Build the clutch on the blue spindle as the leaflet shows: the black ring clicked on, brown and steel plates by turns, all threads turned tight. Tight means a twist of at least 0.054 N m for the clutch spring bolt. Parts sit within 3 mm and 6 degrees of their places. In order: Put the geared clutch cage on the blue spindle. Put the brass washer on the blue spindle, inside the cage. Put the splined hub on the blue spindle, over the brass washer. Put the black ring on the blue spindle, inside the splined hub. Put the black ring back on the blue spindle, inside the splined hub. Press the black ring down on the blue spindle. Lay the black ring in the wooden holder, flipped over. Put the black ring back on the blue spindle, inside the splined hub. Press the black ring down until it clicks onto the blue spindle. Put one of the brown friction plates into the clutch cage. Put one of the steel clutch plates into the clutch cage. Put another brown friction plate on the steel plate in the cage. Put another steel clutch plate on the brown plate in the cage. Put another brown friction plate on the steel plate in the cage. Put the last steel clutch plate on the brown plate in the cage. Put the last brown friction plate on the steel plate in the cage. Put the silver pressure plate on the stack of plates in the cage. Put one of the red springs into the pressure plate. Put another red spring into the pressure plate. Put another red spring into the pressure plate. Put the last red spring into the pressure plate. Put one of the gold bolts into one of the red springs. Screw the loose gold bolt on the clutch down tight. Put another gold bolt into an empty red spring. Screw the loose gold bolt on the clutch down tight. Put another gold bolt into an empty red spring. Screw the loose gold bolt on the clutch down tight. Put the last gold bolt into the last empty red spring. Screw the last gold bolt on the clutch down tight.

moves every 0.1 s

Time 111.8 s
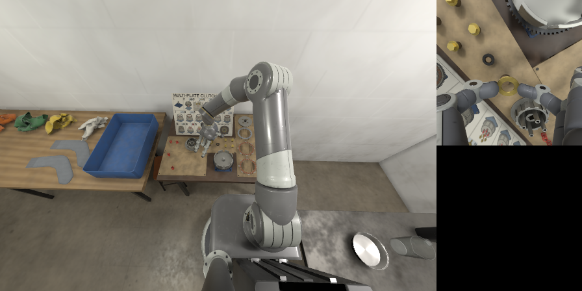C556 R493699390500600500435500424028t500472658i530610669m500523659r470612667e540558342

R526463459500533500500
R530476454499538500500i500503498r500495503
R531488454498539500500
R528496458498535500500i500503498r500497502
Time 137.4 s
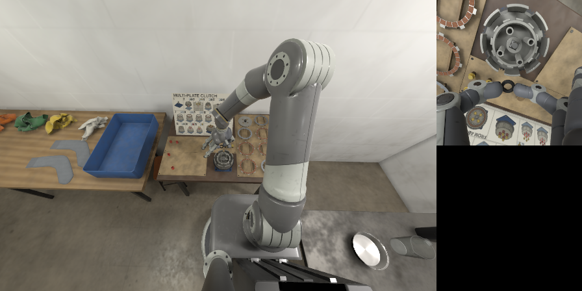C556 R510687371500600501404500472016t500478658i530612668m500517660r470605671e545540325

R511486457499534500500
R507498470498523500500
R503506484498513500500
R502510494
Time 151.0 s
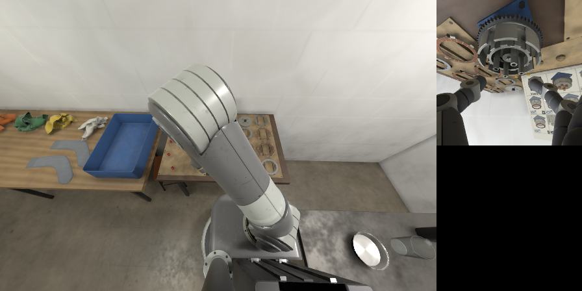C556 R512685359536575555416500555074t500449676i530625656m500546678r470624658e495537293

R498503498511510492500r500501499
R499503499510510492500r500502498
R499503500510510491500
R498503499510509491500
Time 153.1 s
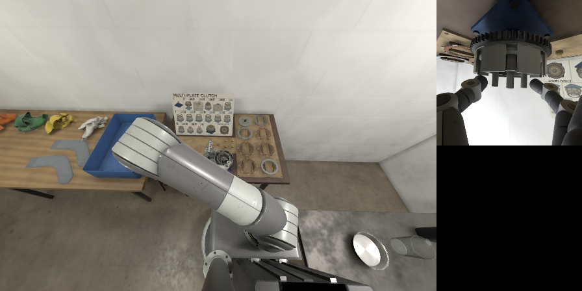C556 R512693358564550559432500574070t500452676i530625656m500545678r470622660e468562293

R500499500t500512500m500488500
Rt500512500m500495500r500503497
R500497499t500504499i500498502m500491498r500502498
R500495500t500513496i500495504m500476493r500499501
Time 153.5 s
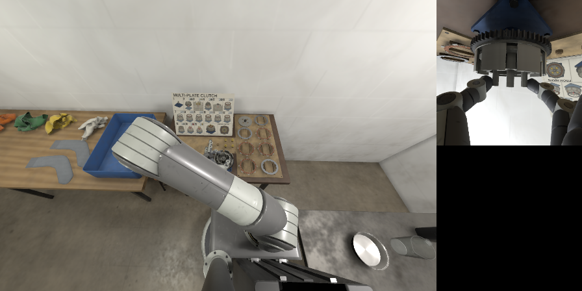C556 R511692358564550559432500574057t500459677i530625657m500539678r470621661e469562293

R500493500t500521493i500492507m500462486r500496504
R501492500t500523493i500493506m500463487r500493506
R501490499t500526493i500492506m500461487r500492506
R500489499i500492506r500492506
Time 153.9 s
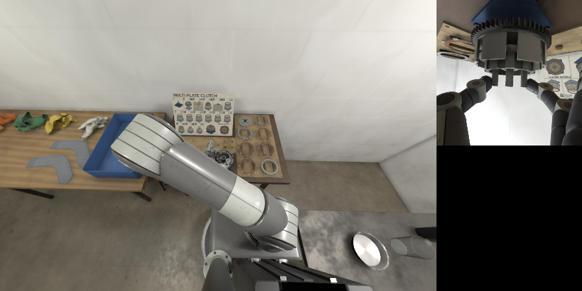C556 R512688358564550559432500574054t500460676i530615665m500537677r470613667e471559292

R500487499i500492506r500493505
R500486500i500492505
R500487500i500494504r500498501
R500489500t500521494m500476492
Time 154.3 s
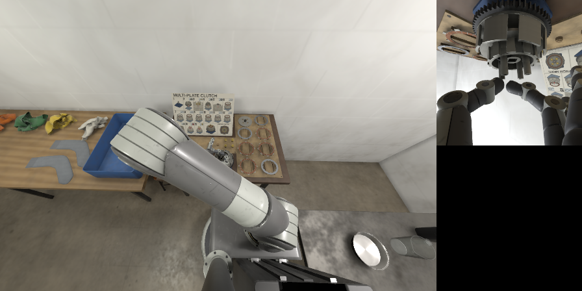C556 R512683358564550559432500574000t500481670i530606671m500502666r470607671e474554291

Rt500488505i500518486m500525511r500517487
Rt500482506m500531512
Rt500483505r500514489
R501500500t500491502m500512502
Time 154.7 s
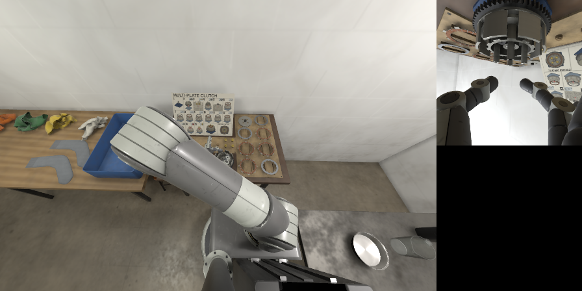C556 R511682358564550559432500574040t500467676i530623658m500530678r470624658e475553290

hold
hold
R500501500t500499500m500501500
R499503500t500491500m500509500
R499504500t500485500m500515500
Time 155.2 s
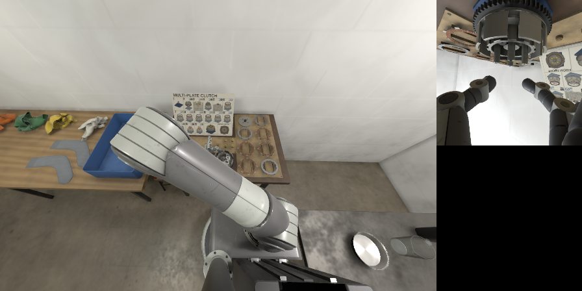C556 R511683358564550559432500574047t500464676i530624657m500534678r470625657e475553290

R500505500m500513500
R501506500
R500506500
R500506500
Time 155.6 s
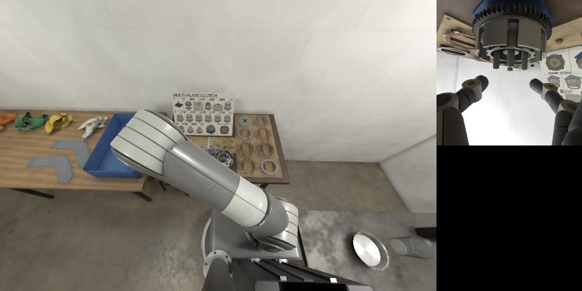C556 R511685358564550559432500574072t500451676i530624657m500547678r470625657e473556291

R501507500
R501507500
R500507500
R500508500
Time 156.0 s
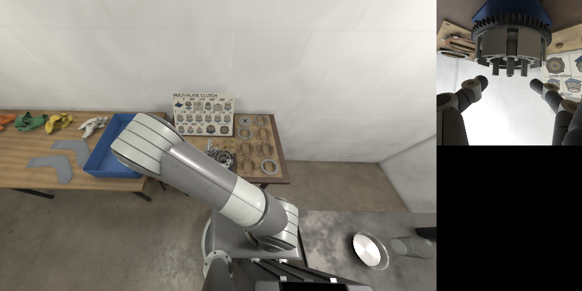C556 R512688358564550559432500574073t500451676i530624657m500547678r470625657e471558292

R500509500
R500508500
R500507500
R500505500
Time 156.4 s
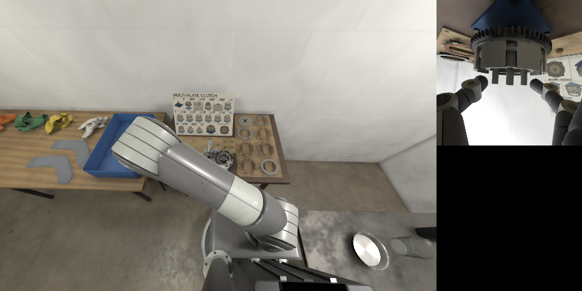C556 R512692358564550559432500574073t500451676i530624657m500547678r470625657e469562293

R500503500
R500502499
hold
hold
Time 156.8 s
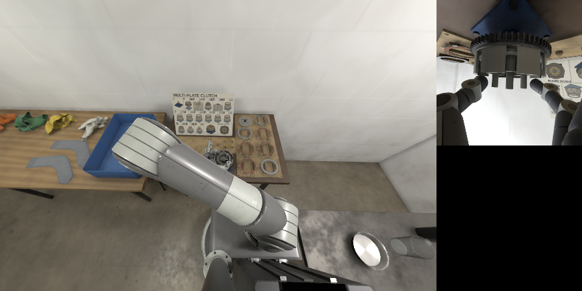C556 R511693358564550559432500574073t500451676i530624657m500547678r470625657e468563293

hold
Rt500508500m500492500
Rt500512500m500488500
Rt500512500m500488500
Rt500502499m500496499
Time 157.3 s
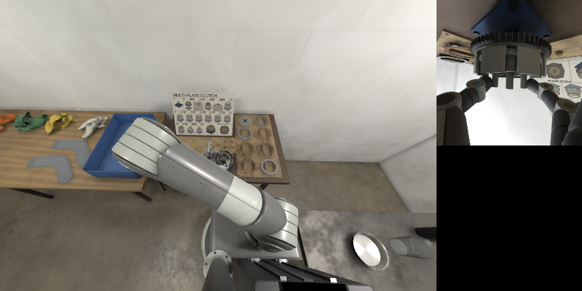C556 R511693358564550559432500574057t500459676i530624657m500539679r470625657e468563293

Rt500507498i500496504m500486496r500498502
Rt500516496i500493506m500473492r500494505
R501500500t500523494i500493506m500465489r500490508
Rt500522494i500492506
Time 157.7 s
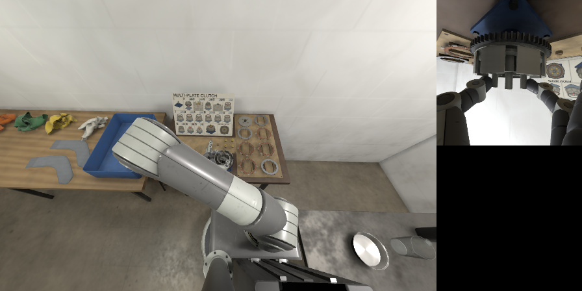C556 R512693358564550559432500574054t500460676i530618663m500537677r470617663e468563293

Rt500524493i500492506m500464488r500492506
Rt500524494i500492506r500492505
Ri500492505r500492505
Ri500492505r500492505
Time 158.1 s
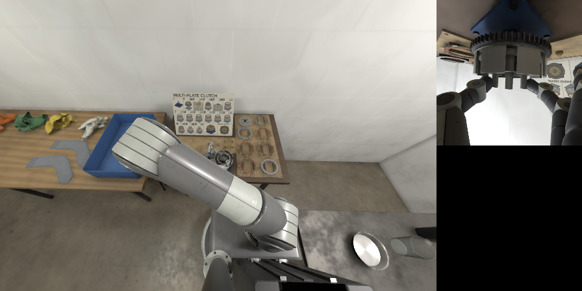C556 R512693358564550559432500574054t500460675i530608670m500538677r470608669e468563293

Ri500493504r500492505
Rt500512498i500499501m500481496r500498501
Rt500499500i500504498m500499500r500504497
Rt500499500i500505497m500501500
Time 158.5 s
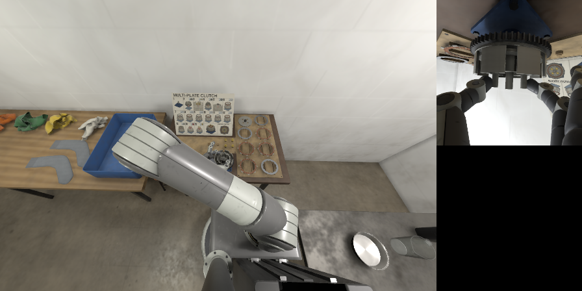C556 R512693358564550559432500574057t500459676i530607670m500539678r470606671e468563293

Rt500497500m500502500
Rt500497500m500503500
Rt500493500i500505496m500506500r500505497
Ri500510493m500507500r500510493
Rt500495500i500512491m500505500r500511492
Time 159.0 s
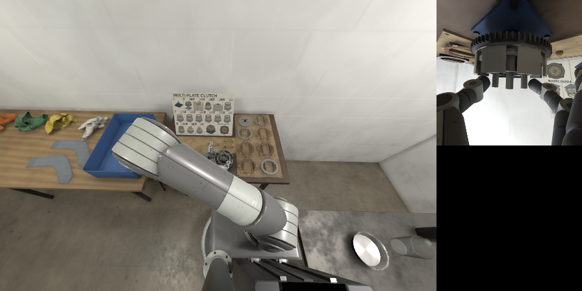C556 R512693358564550559432500574068t500454676i530613666m500545678r470612666e468563293

Ri500510492m500502500r500511492
hold
R500498501500502500500i500505496r500504496
R500496501500506500500
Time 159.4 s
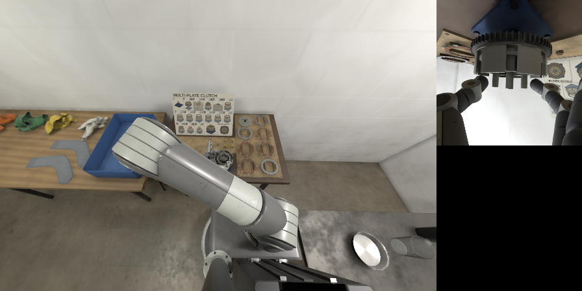C556 R512692358565550558433500574072t500451676i530621660m500547678r470624658e469562294

R499496502500512500500r500502498
R498496503500520500500r500503497
R498498504500526500500r500503497
R499500504500530500500r500505496
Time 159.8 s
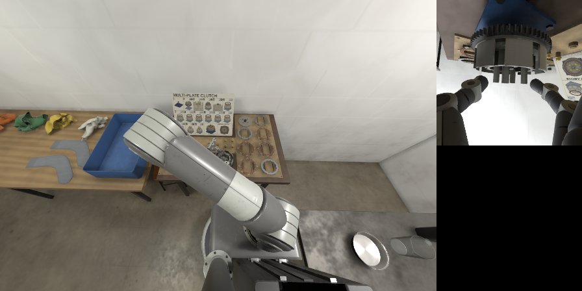C556 R511691359578550538457500590072t500451676i530625657m500547678r470620661e471564302

R499500504499531500500
R499500505499531500500r500505496
R500500505500531500500r500503497
R502500505500531500500
